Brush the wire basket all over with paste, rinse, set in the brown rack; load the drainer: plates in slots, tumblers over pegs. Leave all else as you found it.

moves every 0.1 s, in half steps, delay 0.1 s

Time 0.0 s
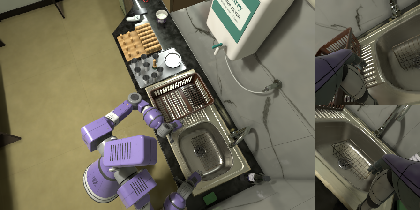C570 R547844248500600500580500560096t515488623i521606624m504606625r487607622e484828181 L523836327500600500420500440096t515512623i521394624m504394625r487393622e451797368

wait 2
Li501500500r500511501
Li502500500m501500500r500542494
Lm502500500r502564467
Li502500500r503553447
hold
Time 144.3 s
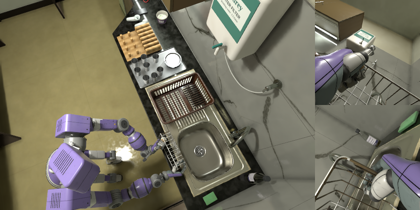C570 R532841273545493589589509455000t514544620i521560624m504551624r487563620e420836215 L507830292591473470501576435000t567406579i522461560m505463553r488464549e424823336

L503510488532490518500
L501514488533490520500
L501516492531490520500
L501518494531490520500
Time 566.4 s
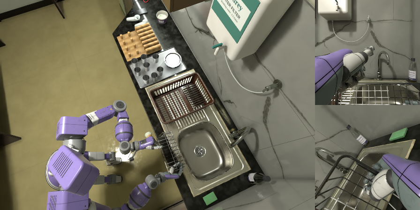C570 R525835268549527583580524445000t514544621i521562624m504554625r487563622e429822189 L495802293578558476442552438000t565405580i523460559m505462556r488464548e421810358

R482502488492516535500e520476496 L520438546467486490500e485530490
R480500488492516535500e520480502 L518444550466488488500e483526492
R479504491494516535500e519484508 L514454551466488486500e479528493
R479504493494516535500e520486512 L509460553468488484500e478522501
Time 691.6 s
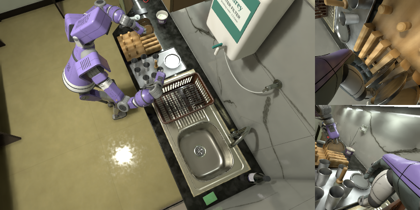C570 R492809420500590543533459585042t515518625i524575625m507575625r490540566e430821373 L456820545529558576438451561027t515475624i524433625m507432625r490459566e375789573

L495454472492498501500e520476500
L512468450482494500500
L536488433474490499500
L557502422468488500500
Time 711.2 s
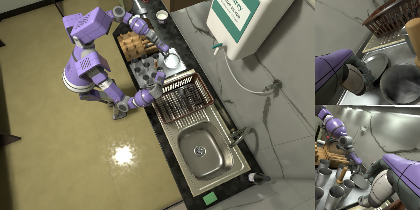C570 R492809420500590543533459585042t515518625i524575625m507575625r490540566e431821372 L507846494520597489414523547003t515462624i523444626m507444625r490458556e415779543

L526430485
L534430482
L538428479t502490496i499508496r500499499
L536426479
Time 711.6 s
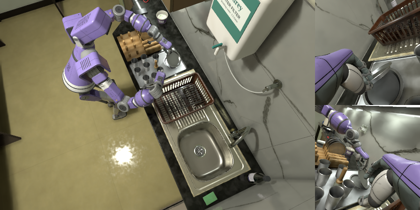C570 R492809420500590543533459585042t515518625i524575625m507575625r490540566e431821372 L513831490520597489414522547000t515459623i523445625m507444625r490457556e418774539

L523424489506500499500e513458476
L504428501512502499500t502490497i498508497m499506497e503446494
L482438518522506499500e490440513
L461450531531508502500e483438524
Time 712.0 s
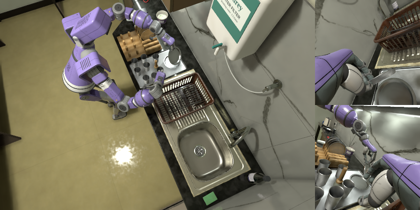C570 R493809420500590543533459585042t515518625i524575625m507575625r490540566e430821373 L515816490520598498416518550000t515459623i524446625m506444625r490457555e419764537

L448456539534510502500e474434531
L439460542534512502500e468434534
L429464545535512504500
L421468548537512506500
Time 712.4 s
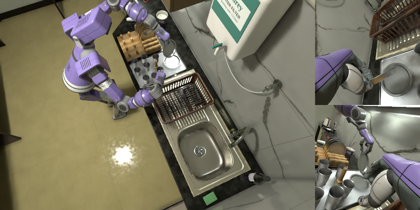C570 R492809420500590543533459585042t515518625i524575625m507575625r490540566e430821373 L502807500520596522420503560000t515459623i523446625m506444625r490457555e412750545

L415474549537512506500
L413480549535512506500
L413490549535512508500e449456530
L421498548535512508500e456462521
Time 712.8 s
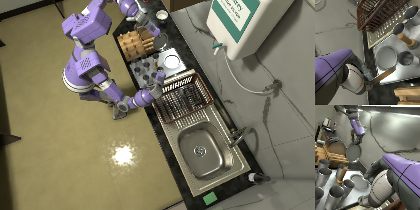C570 R492809420500590543533459585042t515518625i524575625m507575625r490540566e430821373 L483803512520587545426483565000t515459623i523446625m506444625r490457555e401740553

L431504545537510508500e464468515
L439508542537510508500e473474507
L448510539537510506500
L458510533535508504500
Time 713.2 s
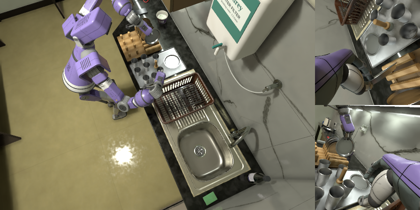C570 R492809420500590543533459585042t515518625i524575625m507575625r490540566e431821373 L470803522521573565432463563000t515459624i523447625m506444625r490457555e394734555

L469510526529504505500
L482506516519504504500e500500500
L493504507508502501500e502506502
Le502506502
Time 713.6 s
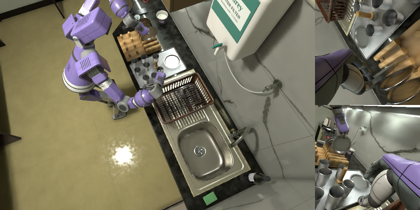C570 R492809420500590543533459585042t515518625i524575625m507575625r490540566e431821372 L466805526522563574435453559000t515459624i523447625m506444625r490457555e394733555

hold
hold
L500508500500502500500t502485494i498509496m499510495
L500520500500504500500t502484494i498510496
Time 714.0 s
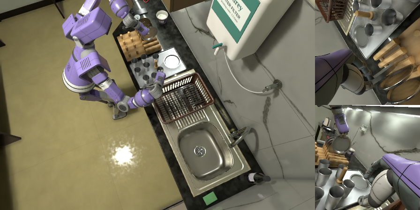C570 R492809420500590543533459585042t515518625i524575625m507575625r490540566e430821373 L466805526522563574435453559000t515459624i523447625m506444625r490457555e394734555

L500536500500504500500
L500548500500504498500
L500554498
L500550498
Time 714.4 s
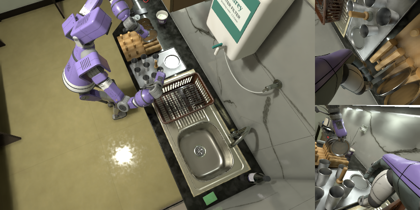C570 R492809420500590543533459585042t515518625i524575625m507575625r490540566e430821373 L466815526525563574436454561000t515459624i524447625m505445625r490457555e396739557

L500544500e516520496
L500536500
L500522500
L500512500
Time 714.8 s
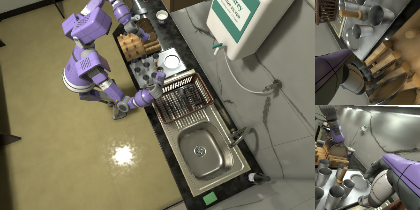C570 R492809420500590543533459585042t515518625i524575625m507575625r490540566e431821372 L466822526525563574436454561000t514459624i524447625m505445625r490457555e399743556

L500506500
hold
hold
Lt502491497i499505498m500505497
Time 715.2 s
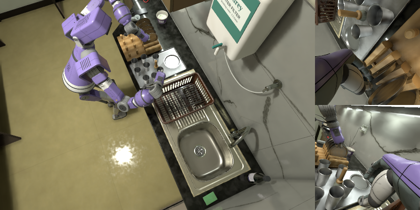C570 R492809420500590543533459585042t515518625i524575625m507575625r490540566e431821372 L466823526525563574436454561000t514460624i523448624m505445625r490457555e399744556

Lt501500500i500499500m500500501
Lt500501500m500499500
Lt500501500i500498500m500498500
Lt500501500i500498500m500497500
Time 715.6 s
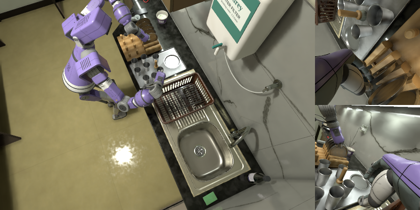C570 R492809420500590543533459585042t515518625i524575625m507575625r490540566e431821372 L466823526525563574436454561002t513462624i524447624m506444625r490457555e399744556

Lt501502500i500497500m500497500
Lt501509500i500490501m500492500r500502504
L500500500t501511500i500488501m500491500r500503506
Lr500502507
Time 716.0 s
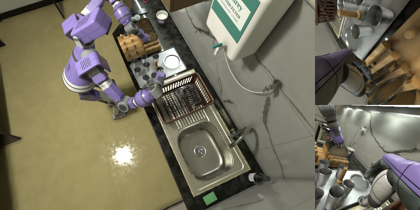C570 R492809420500590543533459585042t515518625i524575625m507575625r490540566e431821372 L466823526525563574436454561017t514469624i524438625m506437625r490459559e399744556

Lm501496500r500501506
Li500498500r500500505
hold
Li500499500
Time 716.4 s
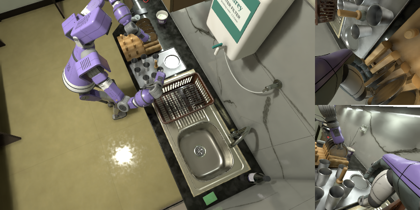C570 R492809420500590543533459585042t515518625i524575625m507575625r490540566e431821372 L466823526525563574436454561026t515474624i524433625m506433625r490460565e399744556

hold
L498496500
L496488499
L489474495
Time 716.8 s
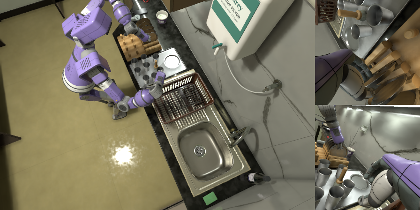C570 R492809420500590543533459585042t515518625i524575625m507575625r490540566e431821372 L466822526525563574436454561026t515474624i524432625m507433625r490459566e399743556

L483458492
L484458486496502497500
L491472473489504489500
L504492465482506484500
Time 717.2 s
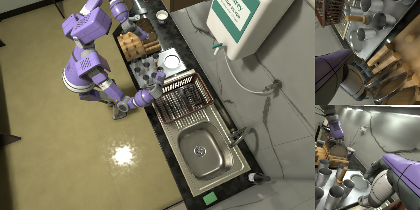C570 R492809420500590543533459585042t515518625i524575625m507575625r490540566e431821372 L463814522528565571435459564026t515474624i524432625m507433625r490459566e395740558

L517510460476506483500
L529522460472506483500e506540513
L540528467468506486500e504542516
L549530476465504490500e506546513
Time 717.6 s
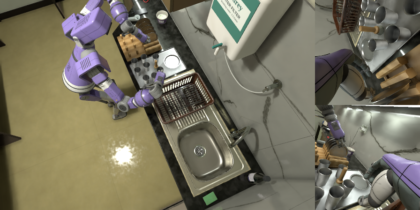C570 R492809420500590543533459585042t515518625i524575625m507575625r490540566e431821373 L469818513539574555435480573026t515474624i524432625m507433625r490459566e395747561

L556532483463502494500e507548509
L563534486464500498500e514548502
L567532490464500500500e518540496
L565540490462498505500e528536484
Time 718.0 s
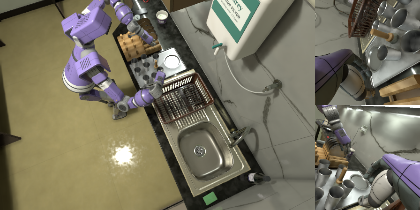C570 R492809420500590543533459585042t515518625i524575625m507575625r490540566e430821373 L482826509540585533434501576026t515474624i524432625m507433625r490459566e399757561

L565536490463494509500e532528478
L563538488465490510500e540524467
L559538485467488510500
L554534479469486512500
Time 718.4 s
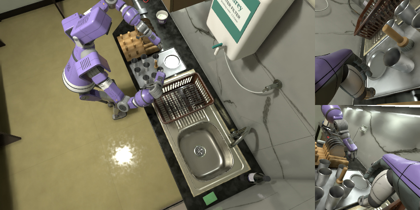C570 R492809420500590543533459585042t515518625i524575625m507575625r490540566e430821373 L495834505532594512429515569026t515474624i524432625m507433625r490459566e407762554

L547534476471482514500
L540532469473478513500
L532532462475476513500
L524526465481478510500
